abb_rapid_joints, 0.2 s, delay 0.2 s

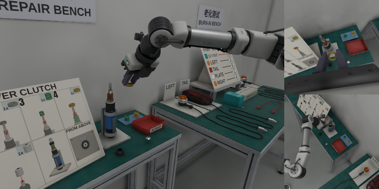R joints 51 98 -81 121 -113 73 61, 779 108 1018, 62 15 -77, 24 -97 0, 27. Torso joints 625. Camera 155 354 1204, 85 -41 -33, -42 -91 4
MoveAbsJ [50.6,97.7,-80.9,120.7,-112.7,73.2,61.0], vmax, fine, tool0;
g_MoveTo 26.8;
Set_torso [625.3];

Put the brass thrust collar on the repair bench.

MoveAbsJ [53.2,90.5,-91.9,126.1,-126.5,70.8,68.0], vmax, fine, tool0;
g_MoveTo 0.0;
